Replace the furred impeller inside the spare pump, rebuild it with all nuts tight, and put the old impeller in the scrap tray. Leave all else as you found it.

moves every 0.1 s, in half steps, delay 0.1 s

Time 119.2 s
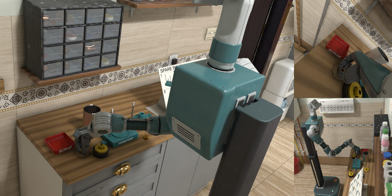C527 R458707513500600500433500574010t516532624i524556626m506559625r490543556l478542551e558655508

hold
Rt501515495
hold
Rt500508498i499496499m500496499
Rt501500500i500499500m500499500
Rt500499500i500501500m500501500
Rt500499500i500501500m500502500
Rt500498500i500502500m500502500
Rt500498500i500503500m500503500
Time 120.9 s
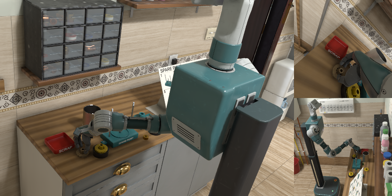C527 R458704513500600500433500574033t515523624i524570625m507571625r490541564l479539557e558655509

R499396498r500500501e488482523
R500386497e482478523
R504390507500504500500e481476524
R512404524500508500500
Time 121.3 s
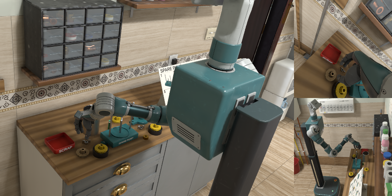C527 R458684514500600500433500574032t515523624i524570625m507571625r490541566l478539559e556651513

R520432546500518500500
R526464562499528498500
R530492574499536498500
R534506581500538500500
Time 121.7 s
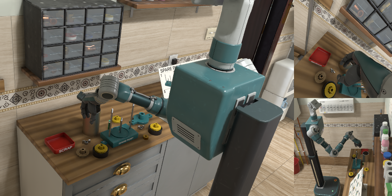C527 R462672524500600500445500583032t515523624i524570625m507571625r490541566l478539559e555648517

R536512587502540499500
R538514588502540499500e515494518
R535514588501540502500e513492518
R535514588501538502500e511492517
